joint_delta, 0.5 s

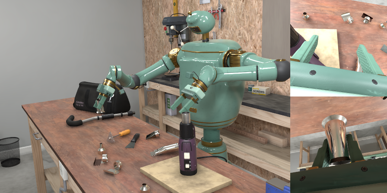R joints 59 33 -44 93 69 -105 74, 619 -239 203, 58 -3 -81, 6 100 1, 32. L joints 89 76 -90 129 64 -59 -111, 495 279 254, 74 -21 -64, -27 -96 0, 80. Torso joints 428. Base. Camera 1388 1333 613, -56 -81 -21, -82 58 -5

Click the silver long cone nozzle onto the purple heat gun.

R611341451481593386541491 L500500500500500501499500 B500500500
